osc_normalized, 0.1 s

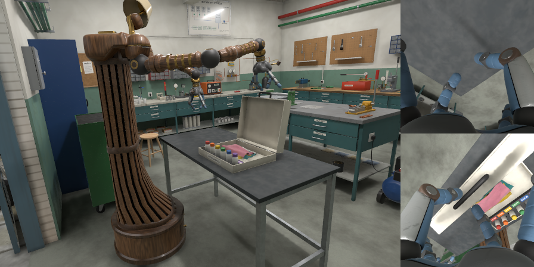R 906 -237 455, 19 7 -98, -94 -26 -20, 32, tips 0 -26 179, 146 0 158, 0 26 179, -146 0 157. L 495 231 279, 0 -1 -100, -94 -34 0, 44, tips 0 32 179, 144 0 160, 0 -32 179, -146 0 158. Base. Camera 203 -1811 590, 14 96 -26, 99 -16 -5

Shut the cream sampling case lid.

[0.005, 0.002, -0.016, 0.000, 0.000, 0.000, 0.67, 0.000, 0.000, 0.000, 0.000, 0.000, 0.000, 0.000, 0.000, 0.000, 0.000, 0.000, 0.000, 0.000, 0.000, 0.000, 0.000, 0.000, 0.000, 0.55, 0.000, 0.000, 0.000, 0.000, 0.000, 0.000, 0.000, 0.000, 0.000, 0.000, 0.000, 0.000, 0.000, 0.000, 0.000]
